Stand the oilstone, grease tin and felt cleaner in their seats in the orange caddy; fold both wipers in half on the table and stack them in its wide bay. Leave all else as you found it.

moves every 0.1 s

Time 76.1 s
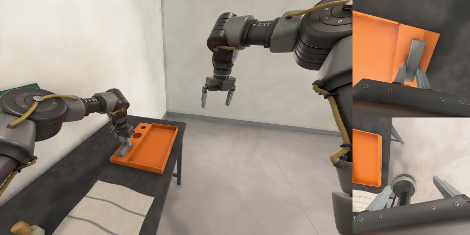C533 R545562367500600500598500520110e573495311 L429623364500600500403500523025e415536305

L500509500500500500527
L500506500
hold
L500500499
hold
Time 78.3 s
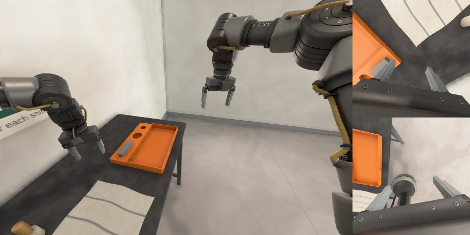C533 R545562367500600500598500520110e573495311 L407601327500600501410500456080e377516278

L473499455499479500500e468493461
L474499455499480500500e469496460
L474500455499480500500e468502460
L473500456499480500500e469505459
L473500456499480500500
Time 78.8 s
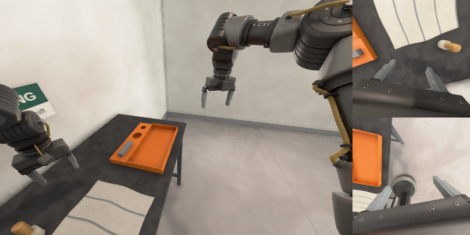C533 R545562367500600500598500520110e573495311 L394600305500600500431500428080e361515258

L474500456500481500500
L476500459500482500500
L480500466499481500500e484505464
L488500479499469500500e494497478
L495500492499455500500e499495491
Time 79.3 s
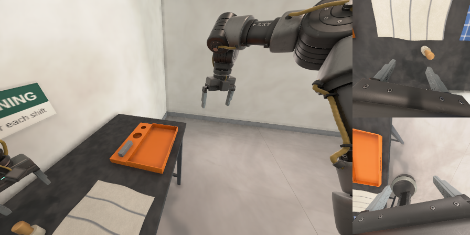C533 R545562368500600500598500520110e573495312 L385601289500600501467501405080e352519239

L500499499499446500500e501498500
L501500501499445500500
L500500500500444500500
L499500500500444500500e500500500
L500500499500444500500
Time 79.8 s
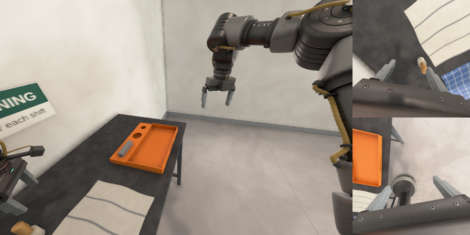C533 R545562367500600500598500520110e573495311 L384601289500600500559500419080e351519239

L500499500500444500500
L501500500500445500500e501500501
L500500501500449500500
L500500500500466500500
L500500500500485500500
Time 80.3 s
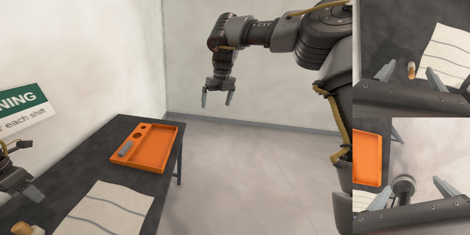C533 R545562367500600500598500520110e573495311 L384601289500600500599500484080e351519239

hold
hold
L500499500
B500500503
B501500510
B502500521
